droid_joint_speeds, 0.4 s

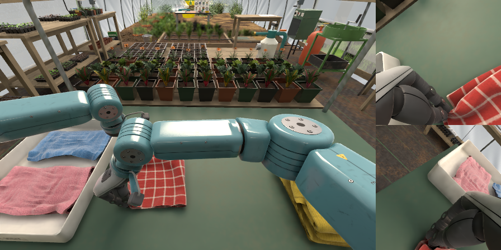R joints 95 -5 -90 88 79 -64 4, 398 164 27, 1 -17 -99, 0 99 -17, 0, tips 12 44 125, 21 46 124, 2 49 126. L joints 103 40 -95 98 77 -81 75, 541 183 29, -41 -11 -91, -87 -24 42, 0, tips 13 -45 124, 22 -50 125, 3 -45 123. Torso joints 188. Base. Head 0 40. Camera 206 0 450, 77 0 -64, 0 -100 0

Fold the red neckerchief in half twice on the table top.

[-0.01, 0.00, 0.00, -0.01, 0.00, 0.00, 0.00, 1.00, 0.000, 0.000, 0.000, 0.000, 0.000, 0.000, 0.000, 0.000, 0.000, 0.05, -0.07, -0.02, -0.08, 0.05, 0.00, -0.02, 1.00, 0.000, 0.000, 0.000, 0.000, 0.000, 0.000, 0.000, 0.000, 0.000, 0.003, 0.000, 0.000, 0.000, 0.00, 0.00]
